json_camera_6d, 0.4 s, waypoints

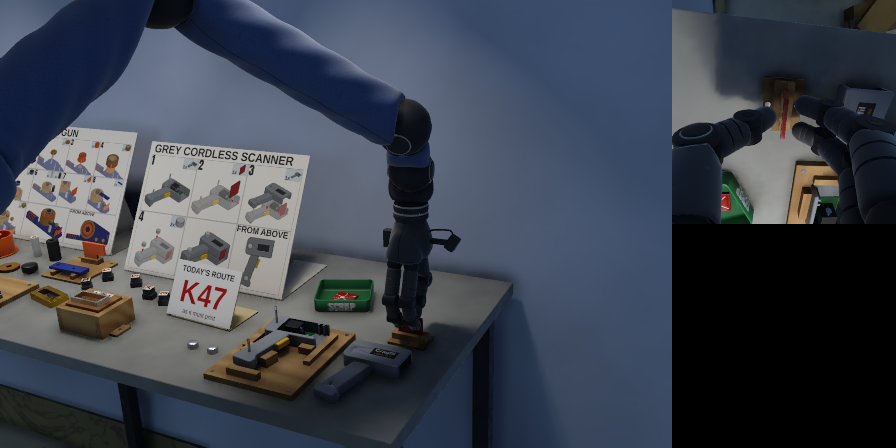R 133 160 1418, 3 95 30, -45 28 -85, 17, tips 0 -19 175, 15 20 177, -15 20 177. Camera 1520, -5 -94 -34
{"arm": {"position": [0.133, 0.160, 1.418], "rotation": [0.892, 0.110, -0.439, -0.452, 0.279, -0.847], "gripper": 0.017, "thumb": [0.000, -0.019, 0.175], "index": [0.015, 0.020, 0.177], "middle": [-0.015, 0.020, 0.177]}}

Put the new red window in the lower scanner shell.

{"arm": {"position": [0.132, 0.163, 1.420], "rotation": [0.888, 0.113, -0.445, -0.459, 0.283, -0.843], "gripper": 0.022, "thumb": [0.000, -0.023, 0.176], "index": [0.015, 0.022, 0.178], "middle": [-0.015, 0.021, 0.178]}}
